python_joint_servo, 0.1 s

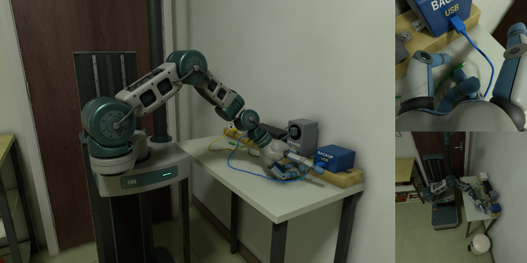R joints 24 -120 55 84 29 9 166, 312 512 10, 43 51 -75, 23 -86 -45, 17, tips 0 -45 157, 118 0 143, 0 -9 142, 24 0 98. Torso joints 553. Base. Camera 893 -165 421, -85 44 -28, 46 89 -1
arm.servo_j([0.420, -2.096, 0.951, 1.463, 0.507, 0.153, 2.896])
arm.gripper.move(0.017)
arm.move_thumb(0.000, -0.045, 0.157)
arm.move_index(0.118, 0.000, 0.143)
arm.move_middle(0.000, -0.009, 0.142)
arm.move_ring(0.024, 0.000, 0.098)
torso.move(0.553)
base.move(0.000, 0.000, 0.000)

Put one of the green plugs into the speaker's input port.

arm.servo_j([0.427, -2.104, 0.963, 1.472, 0.506, 0.135, 2.907])
arm.move_middle(0.000, -0.009, 0.141)
